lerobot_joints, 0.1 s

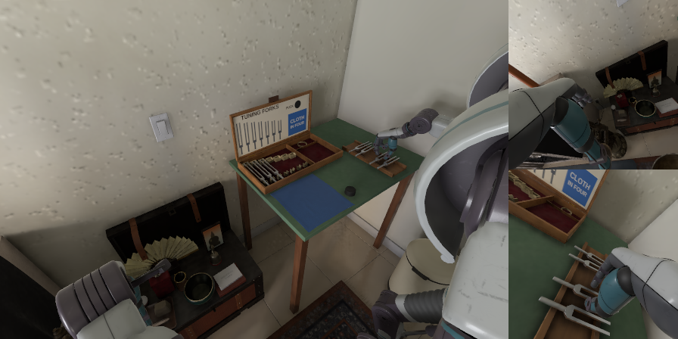R joints -22 38 36 118 40 -57 15, 381 -620 42, 0 0 -100, 94 -34 0, 13, tips 21 35 153, 23 81 155, 9 55 92. L joints 9 48 21 114 50 -74 5, 562 543 161, 0 0 -100, -100 0 0, 119, tips 21 13 152, 30 -130 154, 6 -130 154. Torso joints 510. Base. Camera 146 517 748, 56 -56 -61, -73 -68 -5
{"right_j1.pos": -22.0, "right_j2.pos": 37.6, "right_j3.pos": 36.0, "right_j4.pos": 118.1, "right_j5.pos": 40.4, "right_j6.pos": -57.3, "right_j7.pos": 15.1, "right_grip.pos": 11, "right_thumb_x.pos": 21.1, "right_thumb_y.pos": 35.2, "right_thumb_z.pos": 152.9, "right_index_x.pos": 22.9, "right_index_y.pos": 81.4, "right_index_z.pos": 154.8, "right_middle_x.pos": 8.9, "right_middle_y.pos": 54.8, "right_middle_z.pos": 92.3, "left_j1.pos": 8.5, "left_j2.pos": 48.1, "left_j3.pos": 20.6, "left_j4.pos": 114.1, "left_j5.pos": 49.6, "left_j6.pos": -73.7, "left_j7.pos": 5.4, "left_grip.pos": 100, "left_thumb_x.pos": 21.4, "left_thumb_y.pos": 13.5, "left_thumb_z.pos": 151.9, "left_index_x.pos": 29.9, "left_index_y.pos": -129.6, "left_index_z.pos": 153.6, "left_middle_x.pos": 5.7, "left_middle_y.pos": -130.1, "left_middle_z.pos": 154.5, "t1.pos": 509.7, "forward.pos": 0.0, "left.pos": 0.0, "turn_left.pos": 0.0}

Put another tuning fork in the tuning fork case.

{"right_j1.pos": -21.8, "right_j2.pos": 37.7, "right_j3.pos": 35.8, "right_j4.pos": 117.9, "right_j5.pos": 40.3, "right_j6.pos": -57.2, "right_j7.pos": 15.1, "right_grip.pos": 11, "right_thumb_x.pos": 21.3, "right_thumb_y.pos": 35.0, "right_thumb_z.pos": 153.0, "right_index_x.pos": 22.8, "right_index_y.pos": 81.2, "right_index_z.pos": 154.8, "right_middle_x.pos": 8.9, "right_middle_y.pos": 54.8, "right_middle_z.pos": 92.5, "left_j1.pos": 8.5, "left_j2.pos": 48.1, "left_j3.pos": 20.6, "left_j4.pos": 114.1, "left_j5.pos": 49.7, "left_j6.pos": -73.7, "left_j7.pos": 5.3, "left_grip.pos": 100, "left_thumb_x.pos": 21.4, "left_thumb_y.pos": 13.5, "left_thumb_z.pos": 151.9, "left_index_x.pos": 29.9, "left_index_y.pos": -129.6, "left_index_z.pos": 153.6, "left_middle_x.pos": 5.7, "left_middle_y.pos": -130.1, "left_middle_z.pos": 154.5, "t1.pos": 509.7, "forward.pos": 0.1, "left.pos": 0.0, "turn_left.pos": 0.0}
